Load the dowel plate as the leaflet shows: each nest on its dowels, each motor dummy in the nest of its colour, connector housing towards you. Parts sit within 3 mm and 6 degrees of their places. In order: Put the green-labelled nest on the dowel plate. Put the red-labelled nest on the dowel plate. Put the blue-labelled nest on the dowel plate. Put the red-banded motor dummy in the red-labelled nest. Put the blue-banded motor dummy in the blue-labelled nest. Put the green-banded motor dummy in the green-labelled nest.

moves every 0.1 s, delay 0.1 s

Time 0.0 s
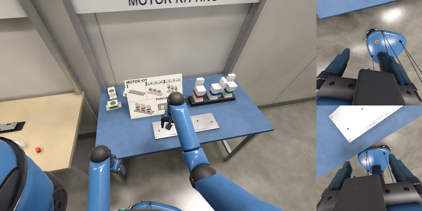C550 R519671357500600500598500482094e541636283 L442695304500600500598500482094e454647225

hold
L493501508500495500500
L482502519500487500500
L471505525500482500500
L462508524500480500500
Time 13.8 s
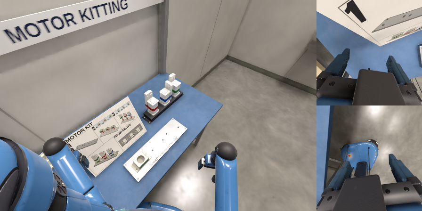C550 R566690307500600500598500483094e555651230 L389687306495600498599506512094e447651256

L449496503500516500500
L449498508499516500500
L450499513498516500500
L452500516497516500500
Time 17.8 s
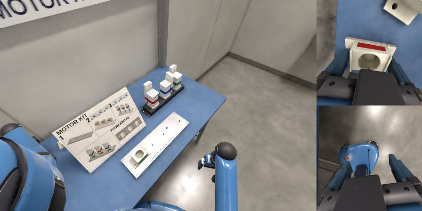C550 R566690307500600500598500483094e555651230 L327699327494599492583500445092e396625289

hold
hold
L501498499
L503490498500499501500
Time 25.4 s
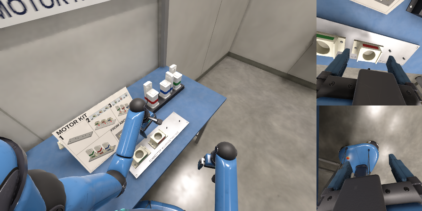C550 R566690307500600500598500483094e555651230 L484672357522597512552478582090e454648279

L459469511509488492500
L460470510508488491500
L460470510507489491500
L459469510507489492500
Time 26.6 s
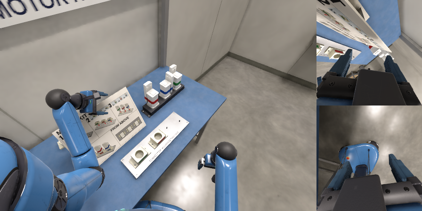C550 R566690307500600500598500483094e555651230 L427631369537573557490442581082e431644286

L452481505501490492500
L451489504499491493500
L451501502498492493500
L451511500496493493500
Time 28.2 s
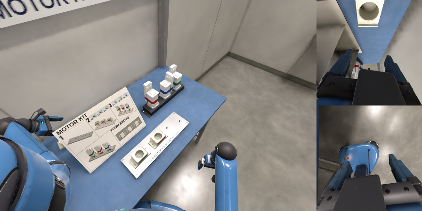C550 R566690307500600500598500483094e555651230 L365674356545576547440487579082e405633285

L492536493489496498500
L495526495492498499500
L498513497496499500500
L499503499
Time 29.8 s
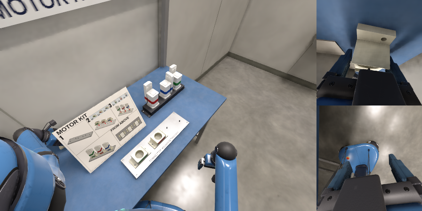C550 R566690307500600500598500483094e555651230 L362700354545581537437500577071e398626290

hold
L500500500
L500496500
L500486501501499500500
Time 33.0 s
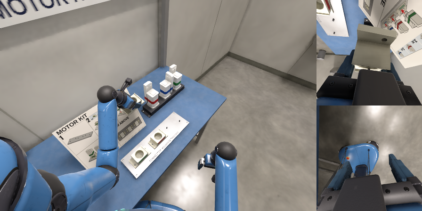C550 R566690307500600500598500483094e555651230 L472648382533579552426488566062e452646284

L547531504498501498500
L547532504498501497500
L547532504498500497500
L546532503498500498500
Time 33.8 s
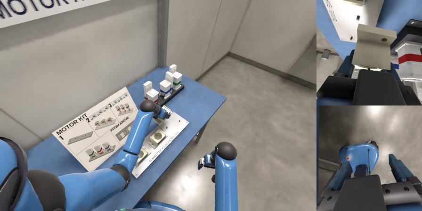C550 R566690307500600500598500483094e555651230 L514678384538581545426497567062e463645285

L530528497499501498500
L522522498
L515515499499500499500
L507507499
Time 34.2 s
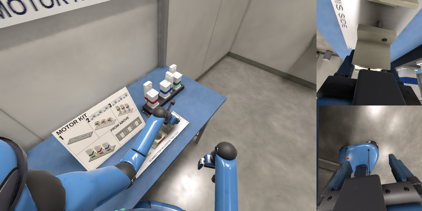C550 R566690307500600500598500483094e555651230 L527690383539581543426500568062e467643287

hold
L499500500
hold
hold
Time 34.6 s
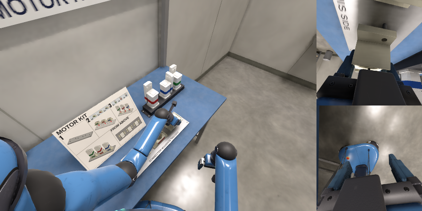C550 R566690307500600500598500483094e555651230 L527691383540581543426500568062e467643287

L500501500
L500503500
L500504500
L500504500
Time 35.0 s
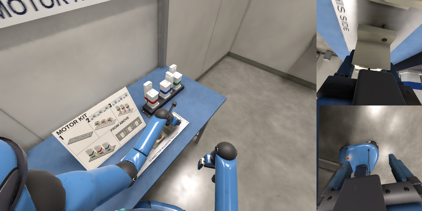C550 R566690307500600500598500483094e555651230 L527692383540581543426500568062e467643287

L500505500
L499505500
L499507500
L500505500
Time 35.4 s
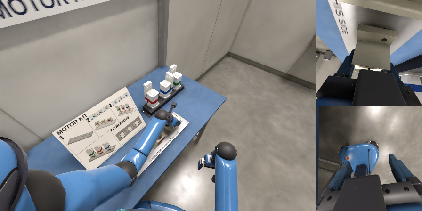C550 R566690307500600500598500483094e555651230 L527694384540581543426500568062e467643288

L500505500
L500504500
hold
hold
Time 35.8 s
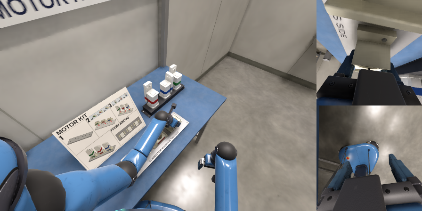C550 R566690307500600500598500483094e555651230 L528696384540581543426500568062e467643288

hold
L500500500
hold
hold
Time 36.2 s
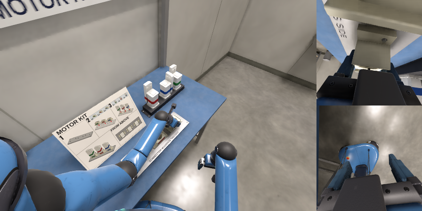C550 R566690307500600500598500483094e555651230 L527696384540581543426500568062e467643287

hold
hold
hold
hold
hold
L500500500500500500520
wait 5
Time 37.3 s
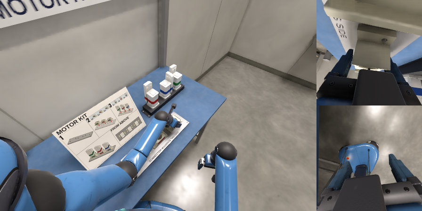C550 R566690307500600500598500483094e555651230 L527696384540581543426500568082e467643287

R500499501500500500494 L500498500
R505496511500492500500 L500487500
R510493524500481500500 L499473500
R515491535500475500500 L496464497502504503500
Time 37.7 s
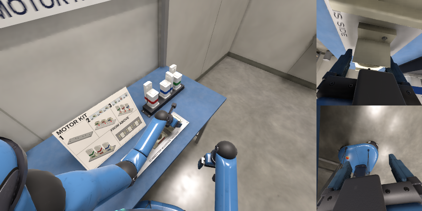C550 R567689310500600500600500492094e556651236 L527692384540581543426500568082e467643287

R518491540500472500500 L491461493504508506500
R519491540500471500500 L483469484508514510500
R518490539500471499500 L476480476512520514500
R518489537501471499500 L472488471514522516500
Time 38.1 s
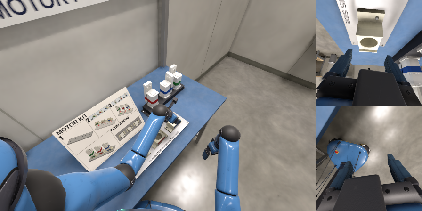C550 R576685330500600499592501540088e560649255 L520677376537581545443481580082e463646280

R518488534501470500500 L472492471514522516500
R518487533501470500500 L474494471514523516500
R519486532501471500500 L476495472514523516500
R518486530500471500500 L477496473514522516500
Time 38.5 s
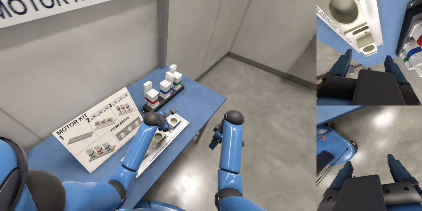C550 R583680344500600500569500573088e565643271 L510674365534580550476456587082e455650266

R517485528500470499500 L479496474514522516500
R517485526501471499500 L481496474514523516500
R517484525501471500500 L481496474514523516500
R516484523500470500500 L482497474514522516500
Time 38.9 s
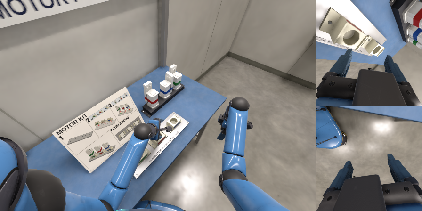C550 R591674356500600500529500596088e570636284 L501672353533576555519437576082e448651250

R515484521500471500500 L484497475514522516500
R515483519501471500500 L485497475514522516500
R515483518501470500500 L486497476514522515500
R514483517500470500500 L486497476514522515500
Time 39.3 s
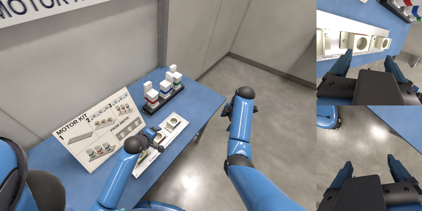C550 R598666365500600500484500599088e575628293 L494670342534572560557433548082e441649234

R513483516500471500500 L487497476514522516500
R512484514501472500500 L489498476514522516500
R511485512501473500500 L490498476514522516500
R509488508500477500500 L491498476514522516500
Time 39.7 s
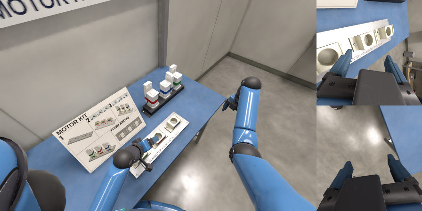C550 R603659372500600500443500582088e579620300 L489669331538568563582444510082e436643220

R506491505500482500500 L492498476514523516500
R503495503501489500500 L493498477514523516500
L494498477514522516500
R500500500 L495498478514521515500
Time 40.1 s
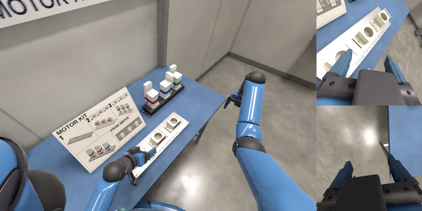C550 R606656374500600500425500566088e580618302 L485668319544564563590472465082e434636206

L497499480513521514500
L499499485511518513500
L500500490509514510500
L500500494505509506500
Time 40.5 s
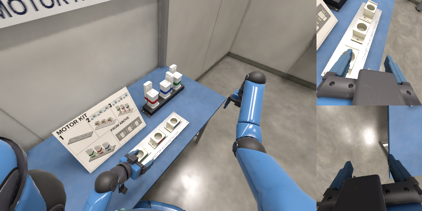C550 R606656375500600500425500567088e580618302 L484668312549562561579497439082e436631199

L500500498502503502500
hold
hold
hold
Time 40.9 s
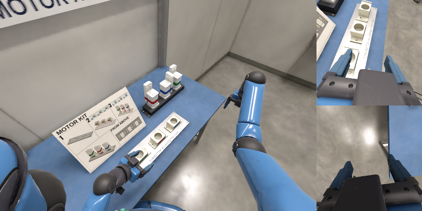C550 R606656374500600500425500567088e580618302 L484668312549562561578500437082e436631198

R500496500e500496501 L500496500e501496500
R500489500e500488501 L500489500e501489500
R500481500e500481501 L500481500e501482500
R500476499e500478501 L500476499e500479500
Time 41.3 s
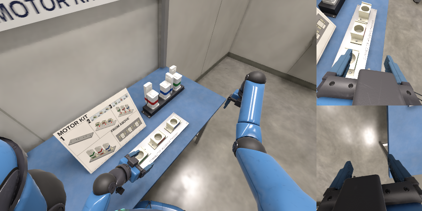C550 R605656374500600500425500567088e580618302 L484667312550562561578499437082e436631198

R500473499e500478501 L500474499e500479500
R500476500e500479501 L500477499e500480500
R500480500e500480501 L500480500e501481500
R500485500e499481500 L500485500e501481500
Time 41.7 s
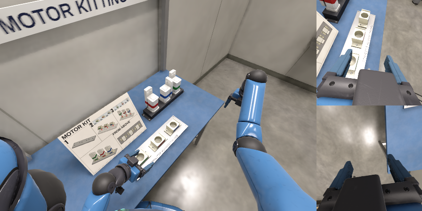C550 R606654375500600500425500567088e580618302 L484666312550562561578499437082e436632198

R500492500e499487499 L500492500e500486500
L500498500
hold
hold
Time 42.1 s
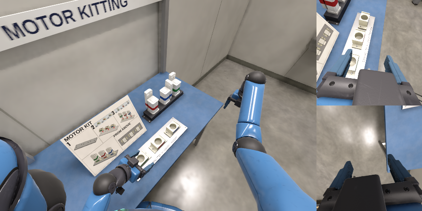C550 R606656374500600500425500567088e580618302 L484668312549562561578500437082e436631198

hold
hold
B500498502
B500495506
B500491511
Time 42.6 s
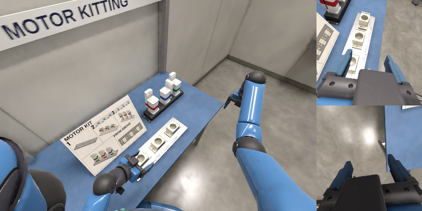C550 R606656374500600500425500567088e580618302 L484668312550562561578499437082e437631198

B499487516
B499482521
B499478526
B500475530
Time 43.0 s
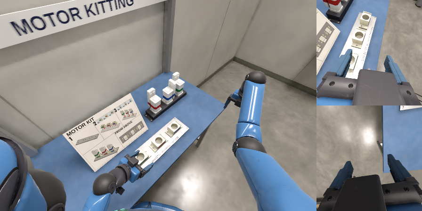C550 R606656375500600500425500567088e580618302 L484668312550562561578499437082e437631198

B500472534
B499468539
B499464543
B500461547
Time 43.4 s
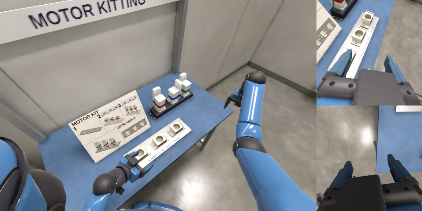C550 R606656374500600500425500567088e580618301 L484668312550562561578499437082e434631200

B500458551
B500455554
B500453557
B500451560
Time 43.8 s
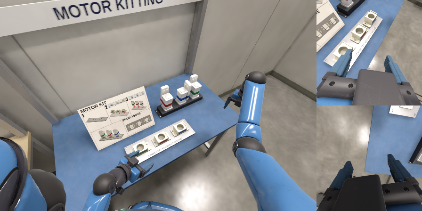C550 R606656375500600500425500567088e579618301 L484667312549562561578500437082e433631201

B500448562
B501446564
B501445566
B501445568
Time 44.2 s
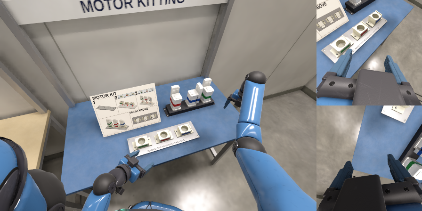C550 R606656375500600500425500567088e580618302 L484667312549562561578500437082e436631199

B500443569
B500442569
B501442570
B501443570
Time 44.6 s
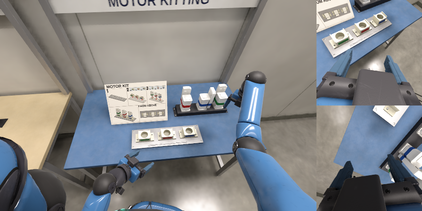C550 R606656375500600500425500567088e580618302 L484667312549562561578500437082e436631199

B501443569
B501443569
B501443569
B500445567
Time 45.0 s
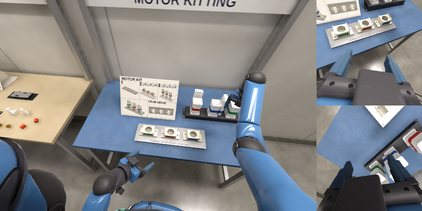C550 R606656375500600500425500567088e580618302 L484667312549562561578500437082e436631198

B500446565
B500448562
B500450560
B500452558
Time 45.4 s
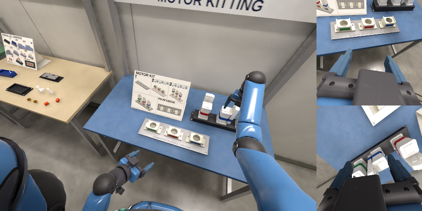C550 R605656375500600500425500567088e579618301 L484667312549562561578500437082e433631201

B500455555
B500458551
B500460548
B500463545
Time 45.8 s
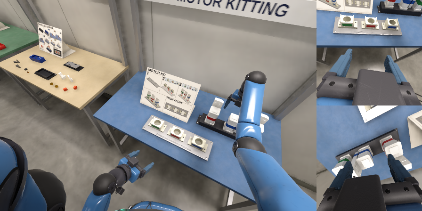C550 R605656375500600500425500567088e579618301 L484667312549562561578500437082e433631200

B500467540
B499471535
B499474531
B499478527
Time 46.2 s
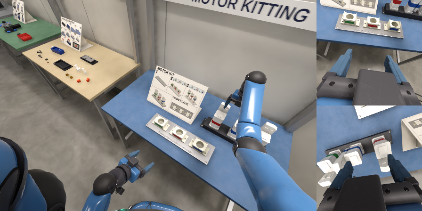C550 R605656375500600500425500567088e579618301 L484667312549562561578500437082e434631199

B500482523
B500486517
B499489512
B499494507
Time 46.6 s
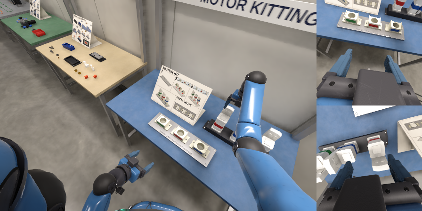C550 R605656374500600500425500567088e579618301 L484668312549562561578500437082e435631198

hold
hold
hold
hold
